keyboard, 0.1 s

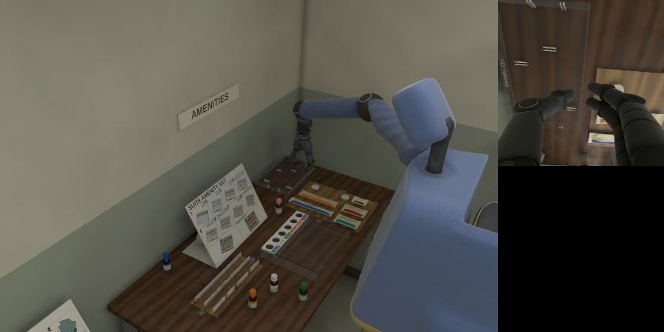R 283 1271 2103, 0 100 0, 84 0 -54, 20, tips 0 -22 176, 15 20 178, -15 20 178. Base. Camera 1365, 0 52 86, 100 0 0

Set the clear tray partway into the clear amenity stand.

> d2 f14 w1
